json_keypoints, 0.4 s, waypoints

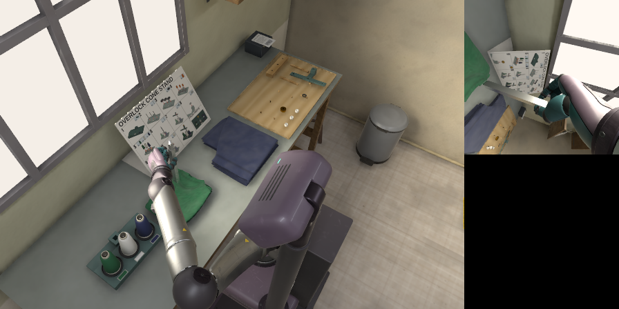R 480 -74 304, 0 -87 -50, 100 0 0, 3, tips 16 35 124, 16 60 125, 6 45 63, -10 43 56, -22 42 51. Base. Camera -119 487 1363, 32 -52 -79, -84 -54 1
{"arm": {"points": [479.2, 29.9, 364.2, 468.2, -74.1, 304.3, 491.0, -74.1, 304.4], "thumb": [16.3, 34.5, 123.9], "index": [16.3, 59.9, 125.0], "middle": [6.5, 44.8, 63.0], "ring": [-10.2, 43.2, 55.6], "little": [-22.0, 41.9, 51.1]}, "base": [0.0, 0.0, 0.000]}

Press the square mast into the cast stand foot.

{"arm": {"points": [510.6, 123.2, 370.6, 500.9, 19.0, 310.9, 520.9, 19.1, 310.9], "thumb": [16.3, 49.5, 118.9], "index": [18.3, 43.9, 119.0], "middle": [6.5, 44.8, 62.9], "ring": [-10.5, 42.6, 55.7], "little": [-21.4, 41.3, 51.2]}, "base": [0.0, 0.1, 0.000]}
